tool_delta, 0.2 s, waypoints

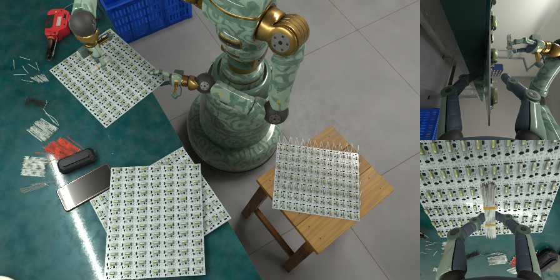R -331 911 682, 0 100 0, 70 0 -72, 8, tips 0 -9 96, 0 9 96. L -183 983 686, -99 -7 9, 7 -100 -1, 28, tips 0 19 96, 0 -19 97. Camera 1738, 0 91 43, 100 0 0

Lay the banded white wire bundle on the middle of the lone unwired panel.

R500500510500500500492t500512494i500483491 L500501490502500501501t500500500i500500500
